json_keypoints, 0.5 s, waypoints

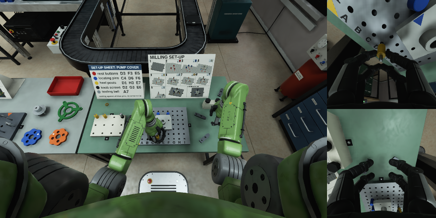R 436 -297 121, 0 0 -100, -100 4 0, 34, tips 18 -25 147, 18 25 147, -18 25 146, -18 -26 146. L 339 22 74, -22 -27 -94, 77 -64 0, 14, tips 18 14 146, 18 -16 146, -18 -6 146, -18 4 146. Base. Head 0 60. Camera 99 -1 817, 50 0 -87, 0 -100 0
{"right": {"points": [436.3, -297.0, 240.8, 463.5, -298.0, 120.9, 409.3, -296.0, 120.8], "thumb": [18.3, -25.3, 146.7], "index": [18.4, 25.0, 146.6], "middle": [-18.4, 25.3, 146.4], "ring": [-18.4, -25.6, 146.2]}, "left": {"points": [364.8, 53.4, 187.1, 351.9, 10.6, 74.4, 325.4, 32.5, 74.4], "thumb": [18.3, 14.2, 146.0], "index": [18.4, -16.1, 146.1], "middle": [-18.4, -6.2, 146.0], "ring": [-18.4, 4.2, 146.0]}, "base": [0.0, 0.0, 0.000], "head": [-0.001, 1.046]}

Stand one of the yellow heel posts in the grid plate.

{"right": {"points": [436.5, -296.4, 241.2, 463.5, -297.3, 121.2, 409.5, -295.3, 121.2], "thumb": [18.1, -26.0, 146.6], "index": [18.4, 24.7, 146.5], "middle": [-18.4, 25.8, 146.2], "ring": [-18.4, -25.9, 146.0]}, "left": {"points": [364.3, 52.0, 181.2, 346.0, 13.7, 68.4, 330.3, 26.7, 68.4], "thumb": [18.3, 2.2, 140.5], "index": [18.4, 2.0, 138.4], "middle": [-18.4, 11.6, 136.5], "ring": [-18.4, -14.6, 135.5]}, "base": [0.3, 0.0, 0.000], "head": [-0.001, 1.045]}
